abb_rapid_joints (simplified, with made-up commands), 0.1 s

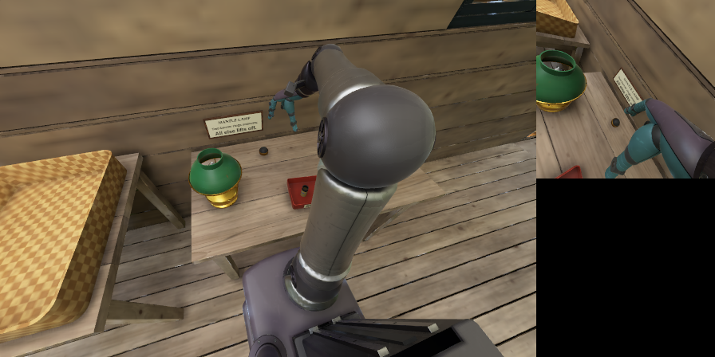R joints 9 10 -15 89 36 62 -63, 530 -80 353, 0 0 -100, 88 48 0, 96, tips 15 -12 123, 24 101 126, 6 106 126, -10 40 66, -21 39 59. Torso joints 591. Base. Head -17 52. Camera 13 131 730, 59 -18 -79, -29 -96 0
MoveAbsJ [8.7,9.9,-14.9,88.7,35.6,61.6,-63.0], v10, fine, tool0;
g_MoveTo 96.0;
Set_thumb [14.9,-12.4,122.6];
Set_index [23.5,101.5,125.7];
Set_middle [6.0,105.8,125.9];
Set_ring [-9.9,40.2,65.8];
Set_little [-21.1,39.1,59.3];
Set_torso [590.9];
Set_base [0.0,0.0,0.0];
Set_head [-17.0,51.9];

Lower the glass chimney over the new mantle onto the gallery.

MoveAbsJ [15.0,14.0,-18.5,86.4,38.1,61.0,-64.8], v400, fine, tool0;
Set_thumb [14.9,-12.7,123.5];
Set_index [23.9,105.6,123.7];
Set_middle [6.0,105.7,125.7];
Set_ring [-10.0,40.3,65.7];
Set_little [-20.9,38.8,59.2];
Set_head [-16.9,51.8];
